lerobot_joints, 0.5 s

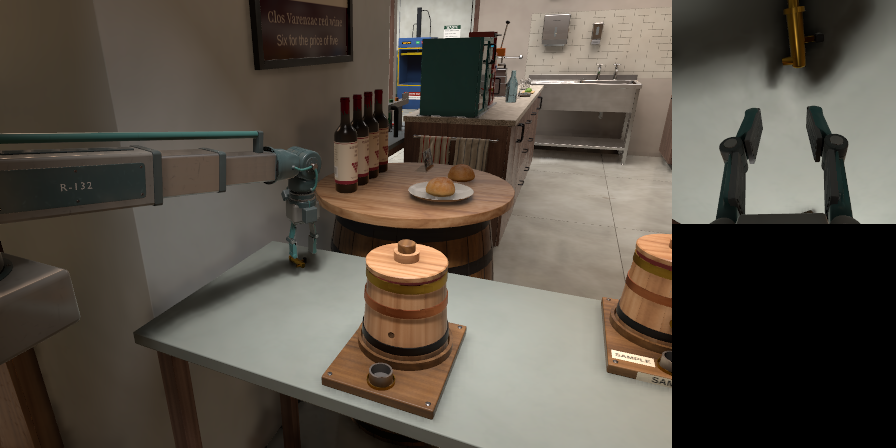R joints 18 82 115 115 3 -83 -76, 705 -195 75, 1 5 -100, 85 -53 -2, 42. Torso joints 702. Base. Camera -225 -755 557, 84 42 -36, 44 -90 -2
{"j1.pos": 17.6, "j2.pos": 82.5, "j3.pos": 114.8, "j4.pos": 114.8, "j5.pos": 3.2, "j6.pos": -82.6, "j7.pos": -76.2, "grip.pos": 44, "t1.pos": 702.2, "forward.pos": 0.0, "left.pos": 0.0, "turn_left.pos": 0.0}

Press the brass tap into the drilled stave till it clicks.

{"j1.pos": 14.4, "j2.pos": 81.1, "j3.pos": 130.6, "j4.pos": 130.6, "j5.pos": 3.3, "j6.pos": -82.5, "j7.pos": -78.9, "grip.pos": 44, "t1.pos": 702.2, "forward.pos": 0.0, "left.pos": -0.1, "turn_left.pos": 0.0}
